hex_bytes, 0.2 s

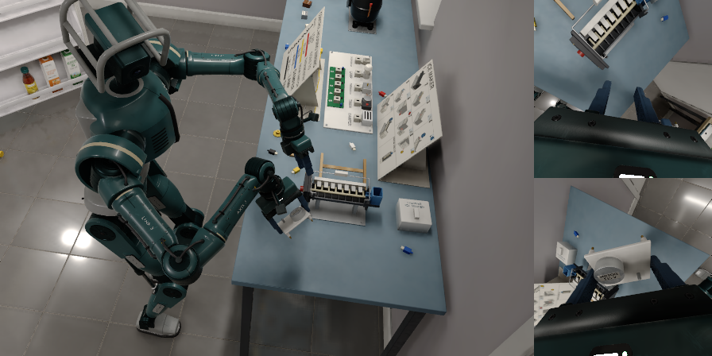R 138 1123 799, 48 87 -8, -77 38 -52, 87. L 183 1107 977, 36 90 -23, 40 -37 -84, 40. Base. Camera 1371, 5 76 64, 100 -6 0

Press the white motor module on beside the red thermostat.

65D8C080186C8E56A34B1800800800800800800A1F800800800
